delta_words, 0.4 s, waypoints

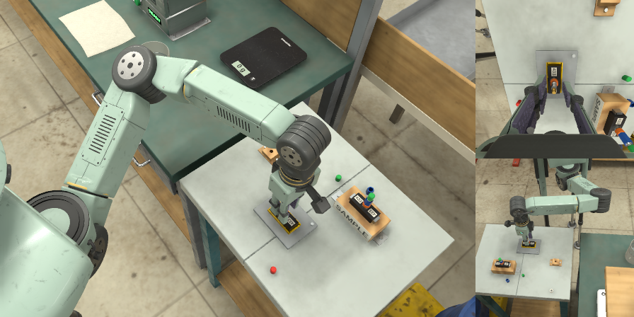R 113 817 387, 0 100 0, 79 0 62, 29. Base. Camera 884, 1 85 53, 100 -1 0

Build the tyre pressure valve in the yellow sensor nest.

R right 10 up 60 ccw 9 open 1 B500500500
